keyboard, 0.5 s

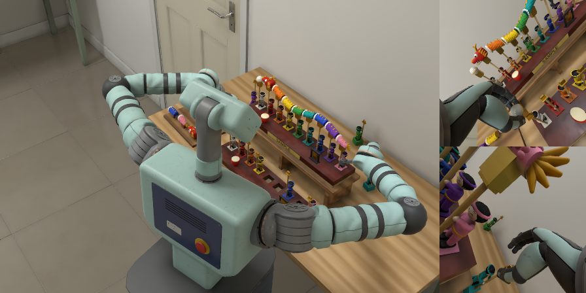R 484 1239 1302, 20 94 28, 38 -34 86, 39, tips 12 13 104, 20 65 105, 6 65 106. L 16 1195 1489, -3 100 -2, -80 -3 -60, 19, tips 13 -24 104, 20 -55 105, 5 -55 105. Base. Camera 1381, -1 67 74, 100 2 0

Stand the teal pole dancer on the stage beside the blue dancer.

R> d2 f18 L> x15
